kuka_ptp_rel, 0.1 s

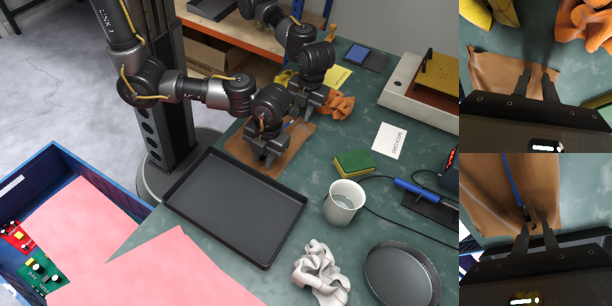R joints 4 1 -24 93 21 -97 -87, 417 -150 34, 0 0 -100, 100 0 0, 28. L joints 9 -5 -27 85 -8 -96 -55, 426 65 33, 0 2 -100, 100 -1 0, 26. Torso joints 866. Base. Camera 637 -634 741, -35 51 -79, 83 56 0

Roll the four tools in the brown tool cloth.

R: PTP_REL {A1 -0.12, A2 -0.22, A3 0.35, A4 -0.68, A5 -0.15, A6 0.74, A7 -0.20}
L: PTP_REL {A1 0.09, A2 0.06, A3 -0.12, A4 -0.86, A5 0.02, A6 0.81, A7 0.10}
